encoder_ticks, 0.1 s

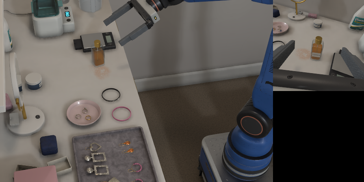R joints 48 -6 121 75 56 -105, 807 -344 891, 88 23 -42, 25 -97 0, 128. Camera 1044 1028 1943, -17 -69 -70, -98 21 2
2600,1980,3423,2906,2690,857,128

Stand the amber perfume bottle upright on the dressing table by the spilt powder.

done
